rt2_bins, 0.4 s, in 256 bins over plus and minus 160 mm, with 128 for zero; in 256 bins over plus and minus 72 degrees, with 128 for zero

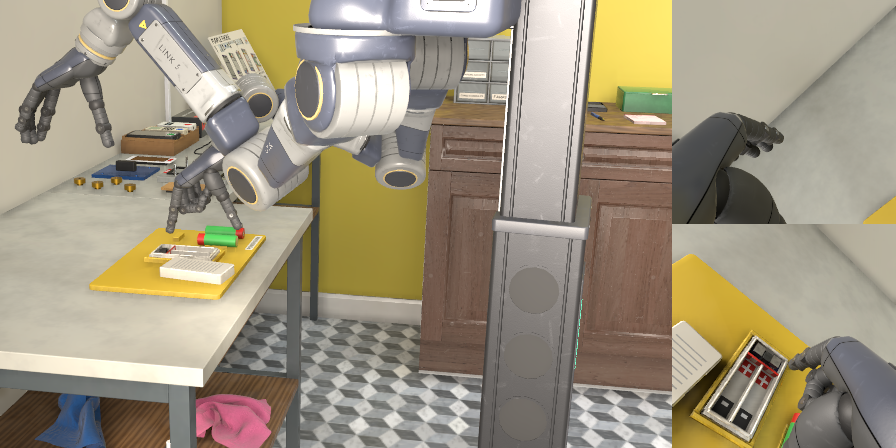R 456 -203 60, -11 -2 -99, 98 17 -12, 72, tips 15 -12 123, 15 106 124, 7 44 74, -10 40 66, -21 39 59. L 571 -5 238, 0 0 -100, -100 0 0, 96, tips 15 12 123, 21 -106 124, 4 -106 125, -13 -107 122, -28 -104 102. Base. Camera -172 1125 489, 27 -92 -28, -96 -29 2

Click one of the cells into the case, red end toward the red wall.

0 126 93 127 130 118 126 64 128 128 128 128 128 128 128 128 128 128 128 128 128 128 128 128 128 128 128 128 128 0 128 128 128 128 128 128 128 128 128 128 128 128 128 128 128 128 128 128
